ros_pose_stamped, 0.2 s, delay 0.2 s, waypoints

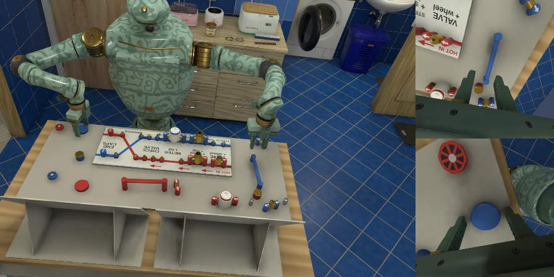R 364 -255 27, 0 0 -100, -99 15 0, 69. L 512 477 173, -1 1 -100, -12 99 1, 34. Base. Camera 1434 226 1045, -73 5 -68, -4 99 11
right_pose: {position: {x: 0.3643, y: -0.2546, z: 0.0267}, orientation: {x: -0.650, y: 0.760, z: 0.001, w: 0.002}}
right_gripper: {position: 0.0687}
left_pose: {position: {x: 0.5115, y: 0.4774, z: 0.1729}, orientation: {x: 0.061, y: -0.998, z: -0.004, w: 0.004}}
left_gripper: {position: 0.0343}
base: {forward: 0.0000, left: 0.0000, turn_left: 0.000}

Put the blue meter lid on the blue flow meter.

right_pose: {position: {x: 0.3645, y: -0.2546, z: 0.0268}, orientation: {x: -0.650, y: 0.760, z: 0.001, w: 0.002}}
right_gripper: {position: 0.0387}
left_pose: {position: {x: 0.5117, y: 0.4775, z: 0.1727}, orientation: {x: 0.061, y: -0.998, z: -0.004, w: 0.004}}
base: {forward: 0.0000, left: -0.0008, turn_left: 0.000}
